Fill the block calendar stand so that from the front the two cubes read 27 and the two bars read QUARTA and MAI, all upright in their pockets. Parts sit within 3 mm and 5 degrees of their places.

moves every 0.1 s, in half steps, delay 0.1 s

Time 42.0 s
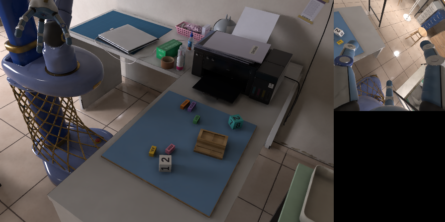C541 R404603451507567426400504495142t500418647i571541647m429541647e401569578

hold
B502500500
B508500500
B517501500
B525501500
B531501500
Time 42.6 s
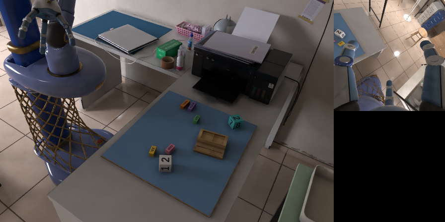C541 R409603448507567426400504495142t500418647i571541647m429541647e404569576

B537501500
B542501500
B544501500
B547501500
B546502500
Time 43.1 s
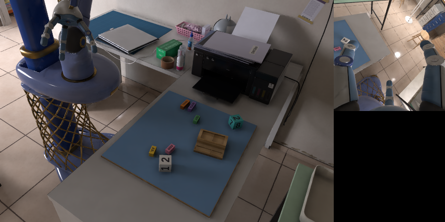C541 R429603438507567426400504495142t500418647i571541647m429541647e423569567

B545502500
B541501500
B537501500
B532501500
B524501500
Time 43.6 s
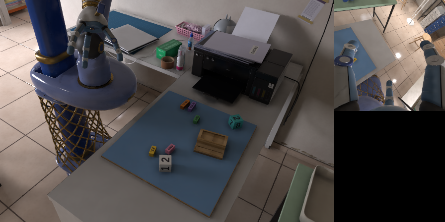C541 R450603428507567426400504495142t500418647i571541647m429541647e445569557

B516500500
B508500500
hold
hold
hold
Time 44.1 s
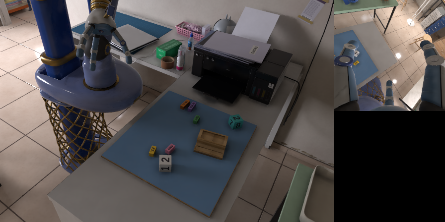C541 R455603426507567426400504495142t500418647i571541647m429541647e452569553

hold
hold
R503506500501490510500t500501500i499500500m501500500
R509516498501478523500t500507500i494497500m506497500
R513524497503468534500t500512500i490494500m510494500
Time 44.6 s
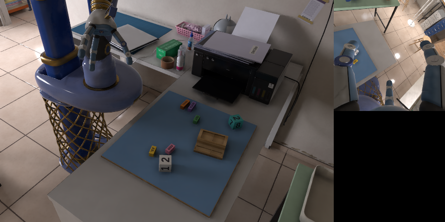C541 R456604426507568427401499489142t500419647i570541647m430541647e451569553

R516530500504458544500t500511500i491494500m509494500
R518538500505448551500t500509499i491495499m509495499e479484482
R523542499506442556500t500506500i491495500m509495500e490484477
R524542497508438557500t500505500i490495500m510495500e498484473
R523542499508436557500t500505500i490494500m510494500e499484472
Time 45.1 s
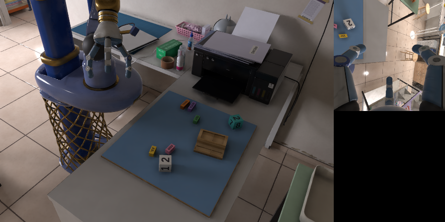C541 R461614426506574433427458446112t500435647i554532647m446532647e445564549

R520542498506436553500t500507500i490494500m510494500e496484471
R521542500508434552500t500508500i490494500m510494500e487482467
R521542500507432550500t500508500i490494500m510494500e476478460
R523542499507432550500t500508500i490494500m510494500
R521542500508432549500t500508500i491494500m509494500
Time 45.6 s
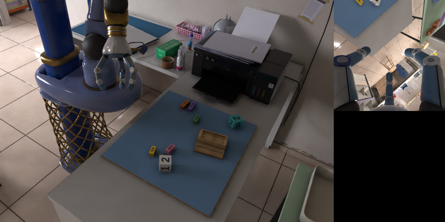C541 R467627426505582442501442418081t500446647i539523647m461523647e443559540

R521542500508430546500t500508500i495497500m505497500
R520542498508428543500t500511500i496498500m504498500
R520542498508428543500t500512500
R523542499507426542500t500505499i490495498m510495498
R523542501507426539500t500501500i499500500m501500500
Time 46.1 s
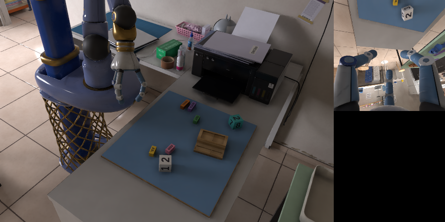C541 R473639426504588452574465443058t500462647i531518647m469518647e436554525

R520542501509426537500t500502500
R521542500509424537500
R521542500508424533500i502501500m498501500
R521542503509424532500
R521542503509422532500
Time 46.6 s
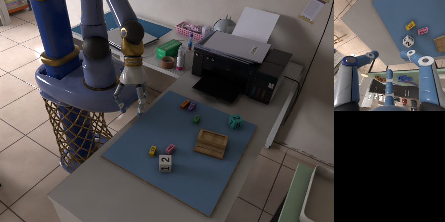C541 R479651426504593463600500510056t500464647i531518647m469518647e436552508

R521542500509422529500
R520542501508420527500
R520542501508420525500
R521542503510418523500
R520542501508420522500e507514441
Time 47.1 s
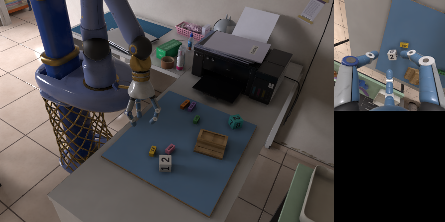C541 R485664427502596473562520576056t500464647i531518647m469518647e439553493

R520544501510418521500
R520542501510418518500
R521542503510418515500
R520542504510416515500
R520542504511416512500e496532432
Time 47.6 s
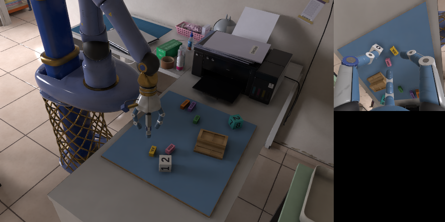C541 R491676428501599485484515598056t500464647i531518647m469518647e441558476

R518544503509418511500e492536430
R518544503509418508500e495538433
R520542504511418506500
R518540503510424505500
R515538502508434503500e486550438
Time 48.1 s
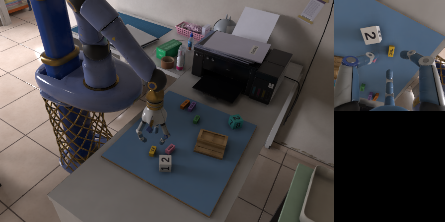C541 R496688429500600496418502557056t500464647i531518647m469518647e441569457

R510536502506454500500e478552442
R506530500504472499500e483542456
R503518503e493522477
R501506502
R500500500500500500500
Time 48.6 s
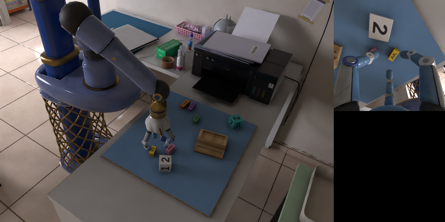C541 R498696430500600500404500528056t500464647i531518647m469518647e438580444

hold
hold
R498516501
R498532501499500498500
R503536500
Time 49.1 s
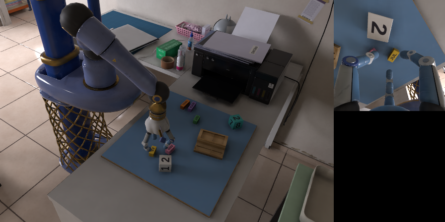C541 R498699430500600500404500528056t500464647i531518647m469518647e438581443

R501534502t500503500i498498500m502498500
R500530500t500508500i493495500m507495500
R500526500t500512500i490494500m510494500
R500518500t500503499i495497499m505497499
R500508500t500501499i497499498m503499498
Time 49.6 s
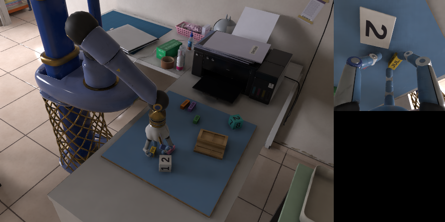C541 R498707430500600500404500528041t500473647i526514647m474514647e442586440

R500508500m504499498
R500508500
R500506500
R500504500
hold
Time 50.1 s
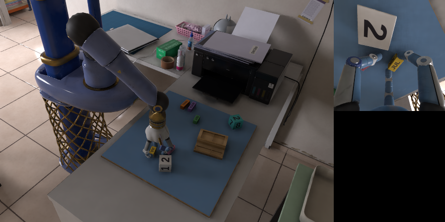C541 R498708430500600500404500528043t500472646i527514646m473513646e442586439

R500498500
hold
R500494500
R500474500
R500452500
R498430501e465474518
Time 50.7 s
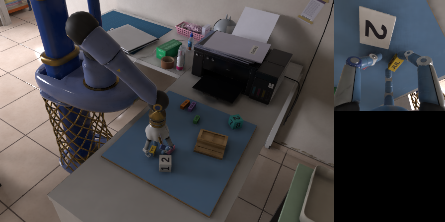C541 R498706430500600500404500528043t500472646i527514646m473513646e441585440

R502414499497502500500e457472521
R515418487486516499500
R533434474472532498500
R545474466462542496500
R549508459455548491500
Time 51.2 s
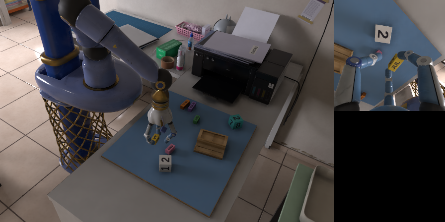C541 R502686427501599488408505539043t500472646i527514646m473513646e438574450

R552522457451548484500
R555526457450548480500
R554526458449546475500
R555528457448542471500
R555528457448540465500
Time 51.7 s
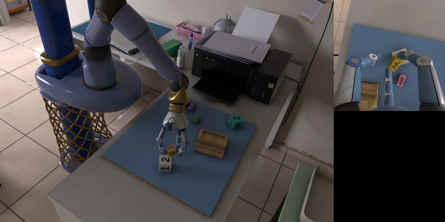C541 R516690413498585447437540567043t500472646i527514646m473513646e463576457

R555528457449536463500
R552530457449532460500e583588491
R551530458450528458500e576598492
R545530463456522462500e567596497
R537528470461516468500
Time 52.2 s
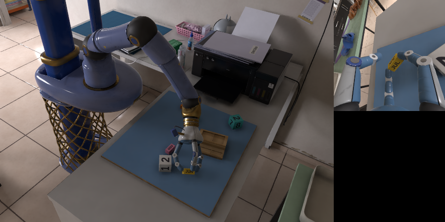C541 R530697400498552415481584552043t500472646i527514646m473513646e486596455

R524530479473510478500
R511532491487504488500
R503524500
R500514503
R500508503
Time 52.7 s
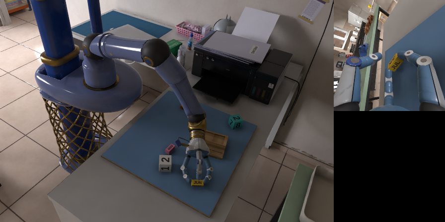C541 R536704395498534406501594534043t500472646i527514646m473513646e495613456

hold
hold
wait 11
R500502503
R500504506
Rt500497500i498501500m502501500
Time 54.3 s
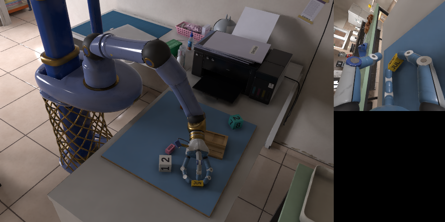C541 R536705396498534406501594534043t500472646i527514646m473513646e496613456

Rt500493501i502503501m498503501
Rt500491501i505505501m495505501
Ri505504500
Rm497503500
hold
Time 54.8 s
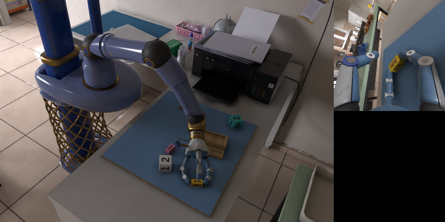C541 R536706396498534406501594534056t500464647i531518647m469517647e496614456

Rt500499500
R500496500
R500480500
R500466500504500499500t500499500i501500500m499500500
R497468497521500500500
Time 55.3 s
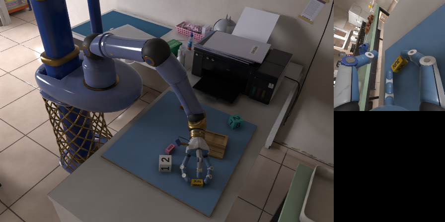C541 R536703396498535406501594535059t500462647i533519646m468519647e495612456

R498474491538500501500e448442474
R498482489551500501500
R498488489558500500500
R498488489562500498500
R498488486562500498500e431490451
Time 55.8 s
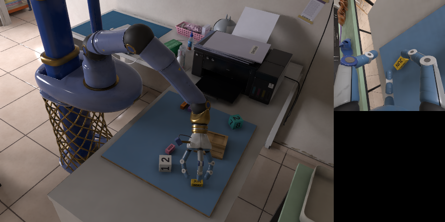C541 R536699395498570429501571570061t500462647i533519646m467519647e482598451

R500488484562500498500e434516443
R500490484562500498500e446538444
R500494484557498498500
R499498487548498498500
R499510493536500498500
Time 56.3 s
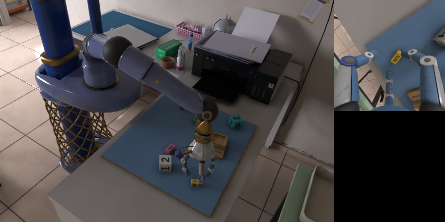C541 R536697392499597476502524597061t500462647i533519646m467519647e467603438

R497518497521500500500
R499514498510500499500
hold
hold
hold
